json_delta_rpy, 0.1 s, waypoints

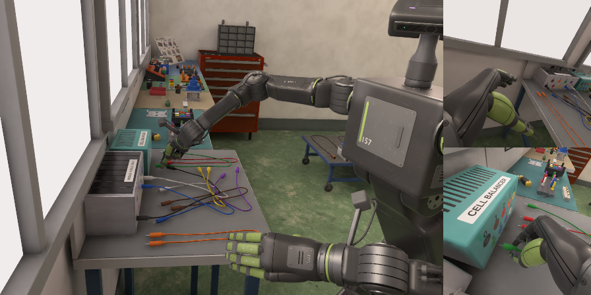R 535 -568 44, 44 -13 -89, -28 -96 1, 2, tips 15 35 124, 16 58 125, 7 45 63, -10 43 56, -22 42 51. L 526 161 191, -2 -85 -53, -96 17 -23, 96, tips 15 12 123, 21 -106 124, 4 -106 125, -13 -107 122, -28 -104 102. Base. Camera 833 653 602, -37 -86 -36, -92 38 6

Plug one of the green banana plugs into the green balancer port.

{"right": {"position": {"x": 12.8, "y": -3.4, "z": -0.3}, "rotation": {"roll": 0.3, "pitch": 0.7, "yaw": -2.3}, "grip": 0.00, "thumb": {"thumb_x": 1.1, "thumb_y": 8.5, "thumb_z": -2.3}, "index": {"index_x": 1.0, "index_y": -8.6, "index_z": -2.6}, "middle": {"middle_x": 0.0, "middle_y": 0.0, "middle_z": -0.2}, "ring": {"ring_x": -0.1, "ring_y": 0.2, "ring_z": -0.4}, "little": {"little_x": 0.6, "little_y": -0.7, "little_z": 0.3}}, "left": {"position": {"x": 0.3, "y": 0.5, "z": -0.3}}, "base": {"forward": 0.6, "left": -0.1, "turn_left": 0.0}}
